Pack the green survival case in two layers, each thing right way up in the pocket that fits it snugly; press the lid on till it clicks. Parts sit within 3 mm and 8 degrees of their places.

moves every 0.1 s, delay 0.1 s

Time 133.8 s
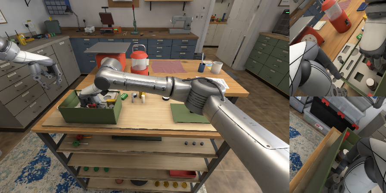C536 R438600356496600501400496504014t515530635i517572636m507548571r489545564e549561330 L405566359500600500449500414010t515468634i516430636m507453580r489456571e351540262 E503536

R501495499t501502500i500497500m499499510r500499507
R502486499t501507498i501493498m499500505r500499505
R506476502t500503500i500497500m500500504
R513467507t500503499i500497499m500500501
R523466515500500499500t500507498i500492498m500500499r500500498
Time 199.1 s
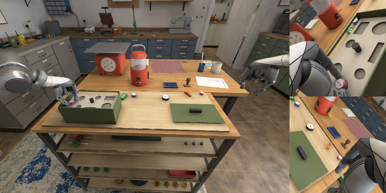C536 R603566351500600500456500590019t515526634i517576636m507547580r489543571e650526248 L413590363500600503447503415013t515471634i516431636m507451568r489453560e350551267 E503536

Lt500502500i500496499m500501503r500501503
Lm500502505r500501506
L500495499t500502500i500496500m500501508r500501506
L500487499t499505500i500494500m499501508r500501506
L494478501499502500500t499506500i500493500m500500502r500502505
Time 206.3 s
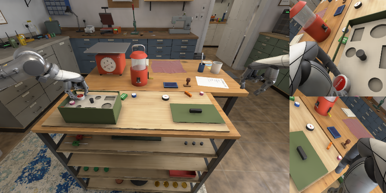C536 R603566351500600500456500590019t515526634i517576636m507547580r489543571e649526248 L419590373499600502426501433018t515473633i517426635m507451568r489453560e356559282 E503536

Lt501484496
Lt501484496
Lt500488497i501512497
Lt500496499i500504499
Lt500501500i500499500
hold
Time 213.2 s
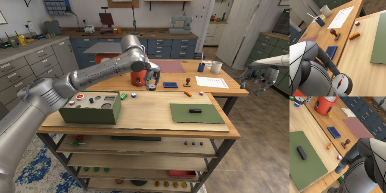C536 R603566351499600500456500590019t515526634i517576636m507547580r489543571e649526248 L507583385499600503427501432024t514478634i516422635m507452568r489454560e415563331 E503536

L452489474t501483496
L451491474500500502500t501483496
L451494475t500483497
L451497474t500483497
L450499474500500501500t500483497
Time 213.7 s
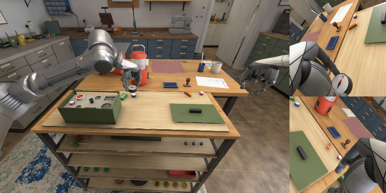C536 R603566351499600500456500590019t515526634i517576636m507547580r489543571e649526248 L480577370497600504427501432024t514478634i516422635m507452568r488453560e387561318 E503536

L450503474t500483496
L451507474t500483496
L457513477499500502500t500483496
L466520482500500502500t500483497
L478524488t500483497
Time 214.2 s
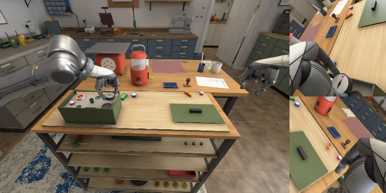C536 R603566351499600500456500590019t515526634i517576636m507547580r489543571e649526248 L458582359496600506427501432024t514478634i516422635m507452568r488453560e367561300 E503536

L490523494t500483497
L497516499t500483496i502516497
L500508500t500483496
L500502499t500483496
Lt500484496
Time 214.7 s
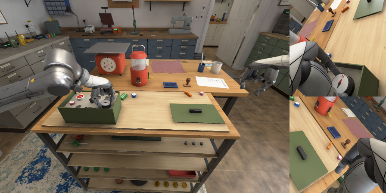C536 R603566351500600500456500590019t515526634i517576636m507547580r489543571e649526248 L455588358495600505427500432024t514477634i516422635m507452568r488453560e365564296 E503536

Lt500484496
L499501499t500484496
L499502499t499484497i502517496
L499503499t499484497
L499504499t499484497
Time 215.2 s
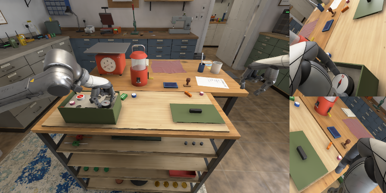C536 R603566351500600500456500590019t515526634i517576636m507547580r489543571e649526248 L455589358495600505427500432024t514477634i516422635m507452568r488453560e365564296 E503536

L499504499t499483496
L500504499t499483496
L500503498500500499500t499483496
Lt499483496
L500501498499500499500t499483496
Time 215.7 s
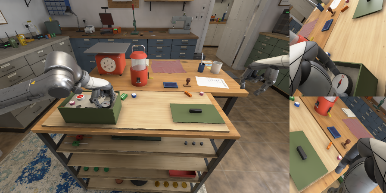C536 R603566351500600500456500590019t515526634i517576636m507547580r489543571e649526248 L455590357496600505427500432024t514477634i516422635m507452568r488453560e364565295 E503536

L500501499498500498500t499483496
L499502500497500497500t499484497
L498502500497500497500t499483497
L498501500497500497500t499483496
Lt499483496
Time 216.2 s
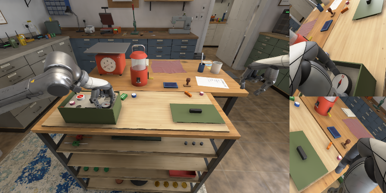C536 R603566351500600500456500590019t515526634i517576636m507547580r489543571e649526248 L455591357500600501427500432024t514477634i516422635m507452568r488453560e364566295 E503536

Lt499483496
Lt499484496
Lt499484496
Lt499492499i501509499
Lt500500501i500500501
Lt500501500i500499500
hold
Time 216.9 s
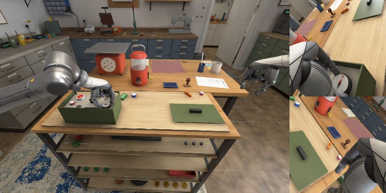C536 R603566351500600500456500590019t515526634i517576636m507547580r489543571e649526248 L455591357501600500427500432026t514479634i516421636m507452568r488453560e364566295 E503536

Lt500500499i500500499
Lt500501500i500499500
Lt499504500i500496500
hold
Lm500501504r500501503
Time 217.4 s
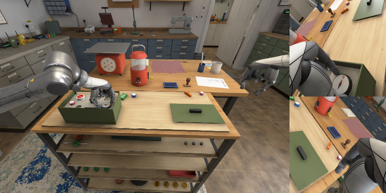C536 R603566351500600500456500590019t515526634i517576636m507547580r489543571e649526248 L455591357501600500427500432029t513481634i516419635m507452568r488453560e364566295 E503536

Lt500501500m500501507r501503506
R494499501 L499496499m500502508r501503507
R485495504500502500500 L497486499500499500500m500500507r500502507
R473494508500505500500 L490475500500498500500t500499500m500500505
R459497513500507500500 L480468500500496500500r500500503
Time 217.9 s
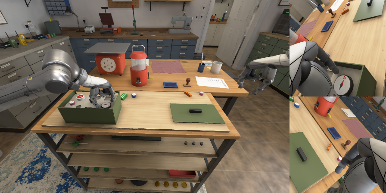C536 R599565353500600500458500591019t515526634i517576636m507547580r489543571e649526252 L454586357501600500427500432032t513483634i516416635m507453578r489457569e363562295 E503536

R450500517501509500500 L469465500500494500500
R446502518501510500500 L461468500500493500500m500500501
R444503518500510500500e481500551 L455472500500493501500r500500501
R444505519500509500500e476499553 L452477500500493501500e485475471
R445506519501509500500e472500553 L451482500500493500500
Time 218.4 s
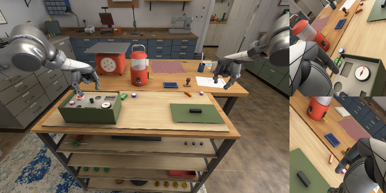C536 R576565361500600499472500596019t515526634i517576636m507547580r489543571e643527271 L438571358501600500434500425032t513482634i516416635m507453580r489457571e357552285 E503536

R446507519501510500500e468501553 L449485500500493500500
R446507518501510500500e463500552 L450489500500493500500
R445508518500509500500e460501550 L451494500500492501500
R446510518500509500500e456501547 L459501500500493501500
R447510518501510500500e453500543 L471506499500495501500
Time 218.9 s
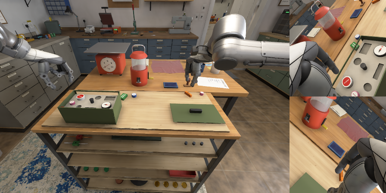C536 R547568371500600499489501599019t515526634i517576636m507547580r489543571e626527298 L412564359501600500445500417032t513482634i516416635m507453580r489457572e351541267 E503536

R447511518501510500500e450502540 L484508499
R448511518501509500500e447502536 L494505499
R448513518501509500500e445502532
R449512517501510501500e443502528
R449514517501510501500
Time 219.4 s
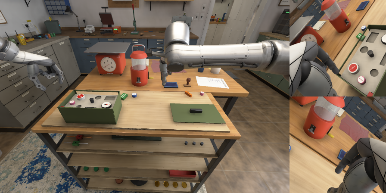C536 R516574382500600499508501600019t515526634i517576636m507547580r489543571e594529321 L404566359500600500448500414032t513482634i516416635m507453580r489457572e351539262 E503536

R448515517501509500500
R449517517501509500500
R450518517501509500500e437509512
R451521517501509501500e435510508
R452523517501509501500
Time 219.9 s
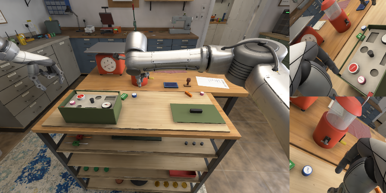C536 R492582391500600499524501597019t515526634i517576636m507547580r489543571e568533328 L404566359500600500448500414032t513482634i516416635m507453580r489457572e351539262 E503536

R455528516501509500500
R460533514501508500500
R470533511501507501500t499496500i499503500
R484529506501505501500t499493500i500507500
R495521502t499490500i500510500
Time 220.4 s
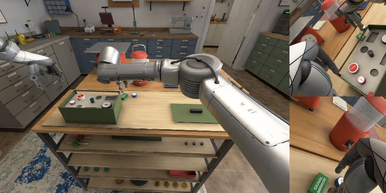C536 R469596399500600499538501592020t514525634i516576636m507547580r489543571e537544327 L404566359500600500448500414032t513482634i516416635m507453580r489457572e351539262 E503536

Rt499492500i500508500
R502503500
hold
hold
hold
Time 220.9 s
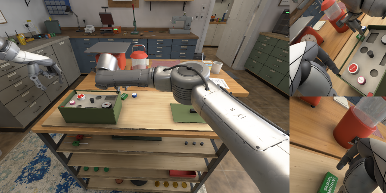C536 R467602400500600500540500592035t513515634i516586636m507547580r489543571e533548327 L404566359500600500448500414032t513482634i516416635m507453580r489457572e351539262 E503536

hold
R503499499 L502500498
hold
L502500499
hold
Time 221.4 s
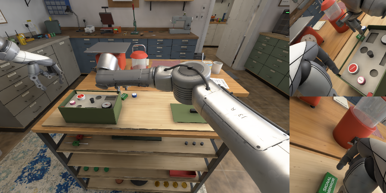C536 R467601400500600500540500592035t513515634i516586636m507547580r489543571e534547327 L405566358500600500448500414032t513482634i516416635m507453580r489457572e351539262 E503536

hold
R502505498
R502510498 L501500498
R502513498e498502499
R501513498
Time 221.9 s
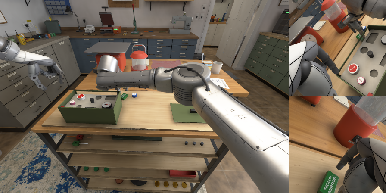C536 R468604400500600500540500592035t513515634i516586636m507547580r489543571e534549327 L405566358500600500448500414032t513482634i516416635m507453580r489457572e351539262 E503536

R501512498
R501510498
R501506499
R501503499
hold
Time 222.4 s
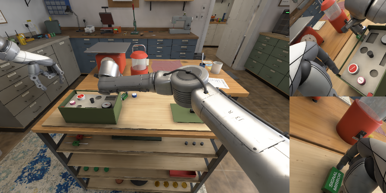C536 R468609399500600500540500592035t513515634i516586636m507547580r489543571e534551327 L405566358500600500448500414032t513482634i516416635m507453580r489457572e351539262 E503536

Rt501503500i500498500
Rt501506500i500495500
Ri500495500
Ri500495500
Rt500501500
Rt500506499i501492499m500500498r500500499
Rt500512498i501488498m500500496r500500497
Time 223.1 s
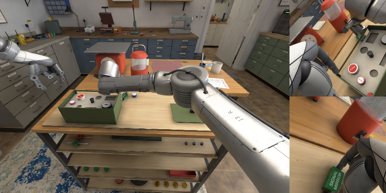C536 R468609399500600500540500592029t513519634i516582636m507547580r489543571e534551327 L405566358500600500448500414032t513482634i516416635m507453580r489457572e351539262 E503536

Rt500513498i501488498
R501498498t501514498i501486498m500500497r500500497
R501491498500499500500t501514498m500500497r500500497
R501482499500497500500t501514498m500500497r500500497
R501476498500492501500t501514498m500500497r500500497
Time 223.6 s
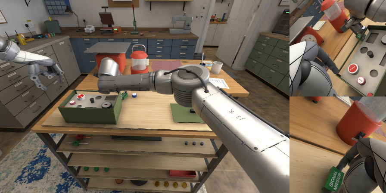C536 R468607399500600500539500592028t513520634i516581636m507547574r489543566e534550327 L405566358500600500448500414032t513482634i516416635m507453580r489457572e351539262 E503536

R501473497500486501500t501514498m500500497r500501497
R500474495500482501500t501514498m500500497r500501497
R500476494499481502500t501514497m500500497
R499479493499481502500t501514497m500501497r500501498e519485501
R498480492499481502500t501514498
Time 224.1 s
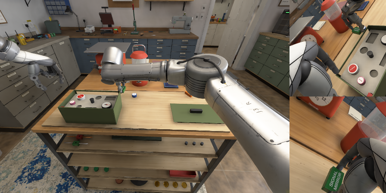C536 R467593398498600499512501599028t514520634i516581636m507547570r489544562e544543329 L405566358500600500448500414032t513482634i516416635m507453580r489457572e351539262 E503536

R498483491499481501500t501513498r500501499
R498484491499481501500t501513498r500502499
R497485490498481501500t501514498
R497487490498481501500t501514498
R496488489499481501500t501514498
